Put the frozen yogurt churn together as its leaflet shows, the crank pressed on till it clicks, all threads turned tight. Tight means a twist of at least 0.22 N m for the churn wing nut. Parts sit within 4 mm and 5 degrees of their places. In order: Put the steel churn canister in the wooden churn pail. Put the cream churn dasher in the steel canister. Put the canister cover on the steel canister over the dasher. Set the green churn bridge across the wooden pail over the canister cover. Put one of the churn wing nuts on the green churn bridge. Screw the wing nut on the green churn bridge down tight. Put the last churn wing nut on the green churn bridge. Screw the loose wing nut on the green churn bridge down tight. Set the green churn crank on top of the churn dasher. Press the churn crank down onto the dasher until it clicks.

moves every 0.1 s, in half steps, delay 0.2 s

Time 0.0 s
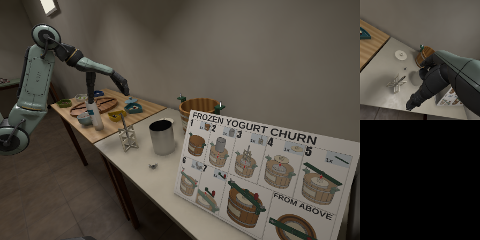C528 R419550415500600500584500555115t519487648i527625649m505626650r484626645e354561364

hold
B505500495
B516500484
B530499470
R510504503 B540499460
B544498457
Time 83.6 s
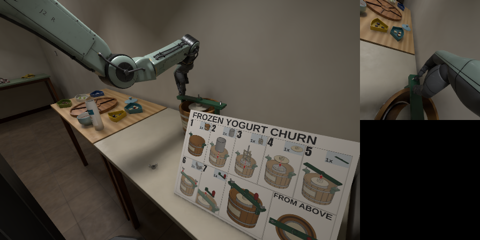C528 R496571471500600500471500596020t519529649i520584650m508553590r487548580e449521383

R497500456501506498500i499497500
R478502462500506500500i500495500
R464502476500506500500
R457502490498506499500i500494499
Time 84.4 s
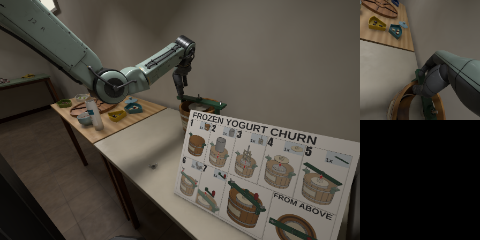C528 R492571461501600500481500598019t519529649i520582650m508553589r487548580e441530374

R515500540500506500500i499504501
R529500530500506500500i499505501
R538500512500506500500
R541500494500506500500i498505501
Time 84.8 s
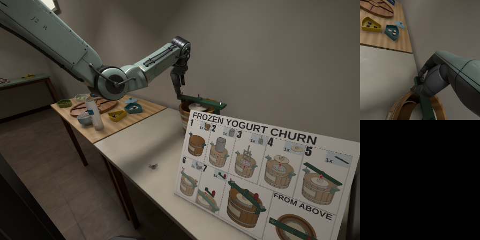C528 R490571469500600500485500599018t519529649i520579649m508553589r487548580e441528378

R534500476501506498500
R524500464501506498500
R507500458500506500500
R489500460500506500500i500497499
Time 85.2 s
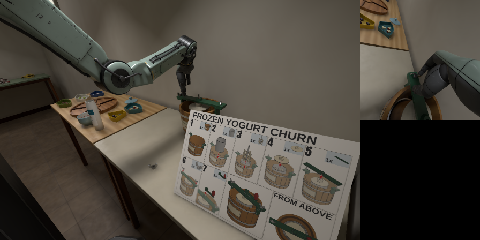C528 R498571469500600500489500599022t519529649i519587651m508553590r487548580e445526379

R471500468500506500500i500496499
R460502481500506500500i500495499
R457502501500506500500i500495499
R460502517500506500500i500495499
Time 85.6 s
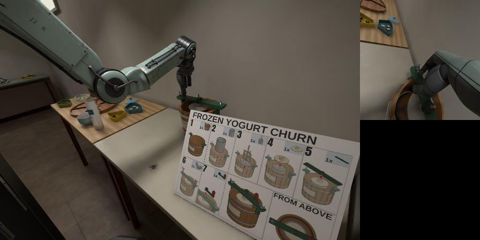C528 R496571460500600500494500600022t519529649i519588650m508553590r487548580e441531373

R469502533499504502500
R485502541499504502500
R506500543500506500500i499502500
R524500534500506500500i499504501
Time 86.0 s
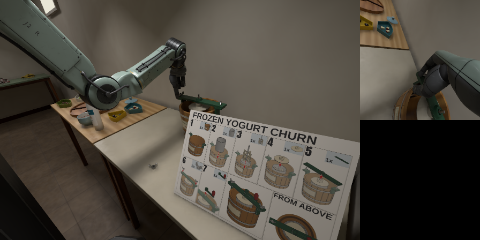C528 R488572463500600500499500600018t519529649i520580649m508553589r487548580e436533372

R535500521500506500500i498505501
R540500506501506498500i498506501
R535500492
R527500484i499503500
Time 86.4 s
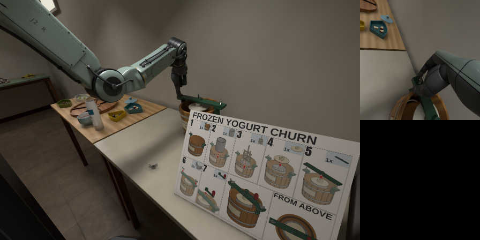C528 R492572470500600500503500600018t519529649i520580649m508553589r487548580e439529377

R512498496i499501500
R498498510
R484500515i500496500
R478500513
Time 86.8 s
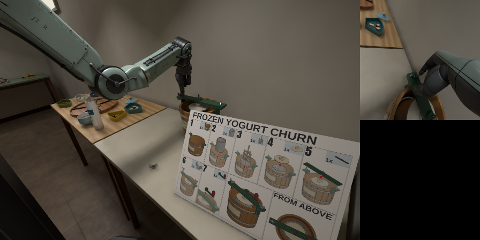C528 R496572469501600500504500600022t519529649i519588650m508553590r487548580e442528377

R482500508i500497500
hold
hold
hold
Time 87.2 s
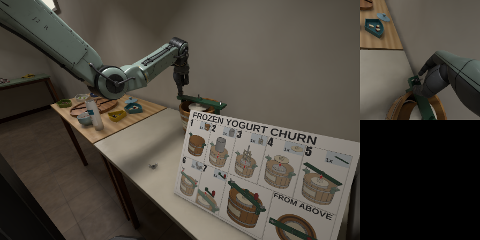C528 R493572472501600500504500600021t519529649i520585650m508553589r487548580e440529378

R500500500
Rt500501500i500497500
Rt500504500i501494500
Rt500508500i501494500
